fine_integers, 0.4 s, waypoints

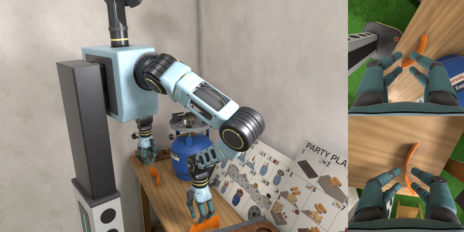R 194 -234 769, 0 0 -100, -5 -100 0, 19, tips 19 -18 131, 19 18 131, -19 18 131, -19 -18 131. L 224 199 822, 1 1 -100, 96 29 1, 14, tips 19 15 131, 19 -15 131, -19 -15 131, -19 15 131. Base. Camera -391 -957 1466, 53 79 -31, 82 -57 -5
19408,-23445,76869,31402,-804,47,1932,1859,-1770,13129,1857,1782,13136,-1857,1850,13137,-1857,-1818,13083,22389,19850,82186,18689,25239,123,1397,1857,1521,13118,1857,-1496,13128,-1857,-1507,13132,-1857,1498,13087,0,0,0

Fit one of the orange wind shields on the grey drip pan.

19380,-23437,74897,31413,-799,55,1916,1859,-1764,13132,1857,1772,13140,-1857,1840,13142,-1857,-1808,13088,22385,19856,82184,18687,25243,124,1408,1857,1526,13115,1857,-1503,13123,-1857,-1498,13136,-1857,1508,13083,7,6,-1
